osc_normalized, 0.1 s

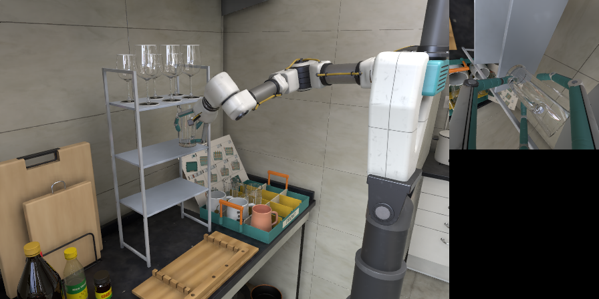R 691 2 435, 73 -25 -64, 60 -21 77, 60, tips 0 -32 197, 35 19 199, -33 18 199. Base. Camera -143 823 746, 60 -74 -31, -77 -63 1

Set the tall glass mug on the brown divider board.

[-0.119, 0.020, 0.012, 0.000, 0.000, 0.000, 0.48, 0.000, 0.000, 0.000, 0.000, 0.000, 0.000, 0.000, 0.000, 0.000, 0.000, 0.000, 0.000]
